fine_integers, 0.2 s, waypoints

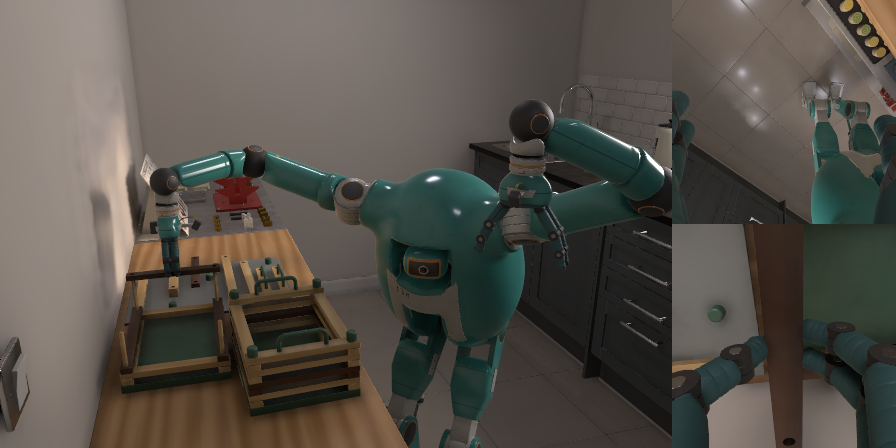R 439 -576 964, 5 4 -100, 68 73 6, 20, tips 0 -18 144, 12 18 146, -12 18 146. L 399 313 1169, 0 0 -100, 0 -100 0, 126, tips 0 75 145, 12 -74 147, -12 -74 147. Base. Camera 1411 587 1552, -79 -53 -31, -55 84 -2
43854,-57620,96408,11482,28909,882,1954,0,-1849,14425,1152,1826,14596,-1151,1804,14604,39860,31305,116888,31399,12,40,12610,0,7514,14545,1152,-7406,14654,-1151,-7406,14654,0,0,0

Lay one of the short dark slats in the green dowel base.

43797,-57539,95409,11494,28872,913,499,0,938,13076,1152,-466,13600,-1152,-580,13604,39863,31312,116885,31400,12,38,12610,0,7514,14545,1152,-7406,14654,-1152,-7406,14654,8,9,5
